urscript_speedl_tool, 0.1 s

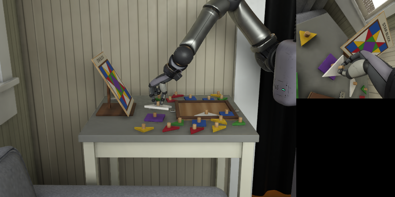R 31 338 1182, 3 100 9, -95 0 31, 3, tips 13 28 105, 14 49 105, 5 38 53, -9 36 47. Base. Camera 406, -1 27 96, 100 2 0

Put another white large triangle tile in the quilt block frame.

speedl(in_tool([-0.080, -0.034, 0.005, 0.04, -0.01, 0.68]), a=5)
rq_move(254)
set_thumb([0.000, 0.000, 0.000])
set_index([0.000, 0.000, 0.000])
set_middle([0.000, 0.000, 0.000])
set_ring([0.000, 0.000, 0.000])
set_base([0.000, 0.000, 0.00])
